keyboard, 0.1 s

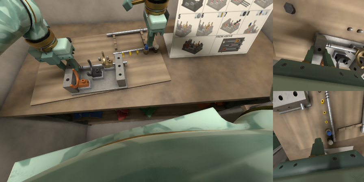R 56 299 353, -2 100 1, -17 -1 99, 0. L -273 340 253, 0 100 0, 99 0 15, 30. Base. Camera 1252, 0 91 41, 100 0 0

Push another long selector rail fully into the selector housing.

R> a5 r2 w9 z24 L> x10
